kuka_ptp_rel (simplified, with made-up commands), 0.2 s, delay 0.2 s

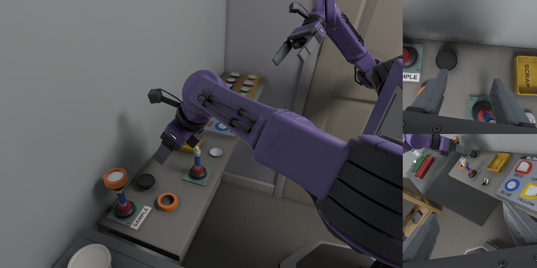R joints 148 119 71 135 -26 -92 -148, 354 -287 235, 47 73 -49, 61 -67 -43, 94. L joints 120 24 63 88 77 65 31, 632 60 108, 49 -14 -86, -27 -96 0, 63. Torso joints 585. Base. Camera 436 521 518, 19 -78 -59, -97 -23 -1

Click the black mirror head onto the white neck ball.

R: PTP_REL {A1 0.00, A2 0.05, A3 0.06, A4 0.05, A5 0.04, A6 -0.04, A7 0.04}
L: PTP_REL {A1 -2.17, A2 -0.52, A3 -0.12, A4 -2.77, A5 0.17, A6 -1.47, A7 -1.09}
